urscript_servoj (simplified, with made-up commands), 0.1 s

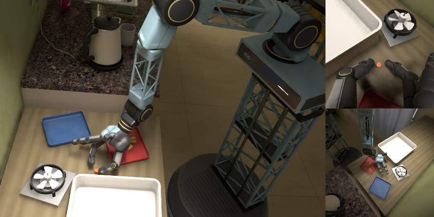R joints 8 72 -4 108 -29 -42 89, 755 -65 848, 63 17 -76, 34 -94 8, 28, tips 0 -26 176, 30 125 157, 0 24 178, -30 124 157. Torso joints 763. Camera 1074 685 1974, -44 -58 -69, -87 47 16
servoj([0.1469, 1.2515, -0.0690, 1.8845, -0.5001, -0.7281, 1.5469])
rq_move(209)
set_thumb([0.000, -0.026, 0.176])
set_index([0.030, 0.125, 0.157])
set_middle([0.000, 0.024, 0.178])
set_ring([-0.030, 0.124, 0.157])
set_torso([0.763])

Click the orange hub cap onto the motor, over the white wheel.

servoj([0.1484, 1.2651, -0.0682, 1.8723, -0.4987, -0.7280, 1.5451])
rq_move(215)
set_thumb([0.000, -0.024, 0.176])
set_index([0.030, 0.124, 0.157])
set_middle([0.000, 0.021, 0.177])
set_ring([-0.030, 0.124, 0.158])
